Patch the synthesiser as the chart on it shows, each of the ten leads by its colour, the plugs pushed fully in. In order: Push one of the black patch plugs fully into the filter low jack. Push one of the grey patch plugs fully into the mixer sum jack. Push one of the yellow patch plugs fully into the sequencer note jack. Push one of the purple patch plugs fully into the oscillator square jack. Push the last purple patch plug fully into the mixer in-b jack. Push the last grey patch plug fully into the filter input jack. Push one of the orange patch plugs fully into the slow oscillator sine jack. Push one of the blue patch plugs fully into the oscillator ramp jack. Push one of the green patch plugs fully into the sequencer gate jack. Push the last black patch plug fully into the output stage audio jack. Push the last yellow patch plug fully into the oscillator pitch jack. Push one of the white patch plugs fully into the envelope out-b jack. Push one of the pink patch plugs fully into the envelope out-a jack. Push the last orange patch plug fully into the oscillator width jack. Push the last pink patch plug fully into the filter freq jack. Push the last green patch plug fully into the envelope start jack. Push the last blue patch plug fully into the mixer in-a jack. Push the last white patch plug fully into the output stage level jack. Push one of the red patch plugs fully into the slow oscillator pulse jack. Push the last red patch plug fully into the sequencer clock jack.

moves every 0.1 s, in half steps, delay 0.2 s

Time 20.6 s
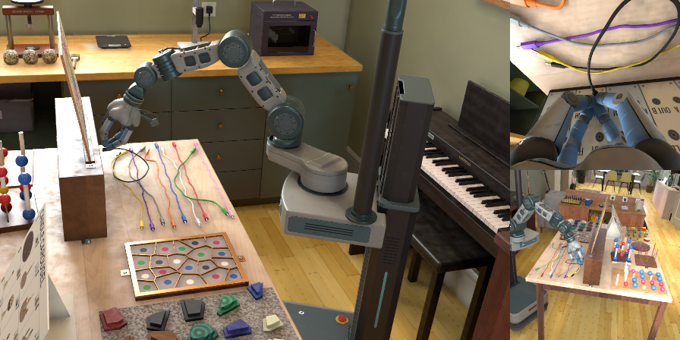C527 R396710695452588494448466422000t500492657i514500660m500507656r489500657e494626695

R503500501
R511502502500502500500
R520506504500506500500
R523510500500518500500
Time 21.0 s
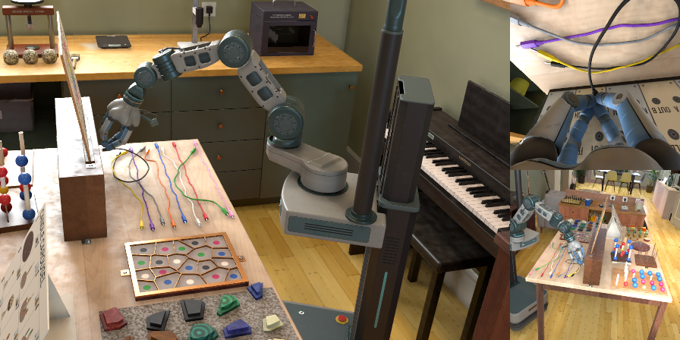C527 R396710695452587494448466422000t500491658i514500660m500507657r489500658e494626695

R520512495499532498500
R516510490500538500500
R511510488500538500500t500514492i475500485m500482489r521500487
R509510490500538500500t500516490i472500482m500479486r525500484
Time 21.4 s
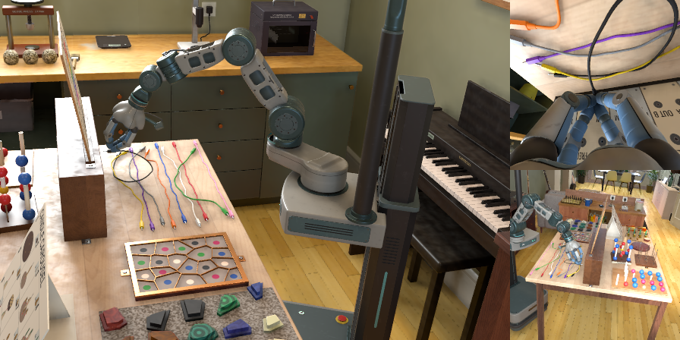C527 R400712696452588500438466429000t500491658i514500660m500507657r489500658e497624693

R509510490500538500500t500518488i469500479m500476483r528500481
R509510488502538499500t500520487i466500476m500473480r530500479
R509508488502538499500t500522486i463500473m500470478r533500476
R509510488500538500500t500523485i462500471m500469476r534500474
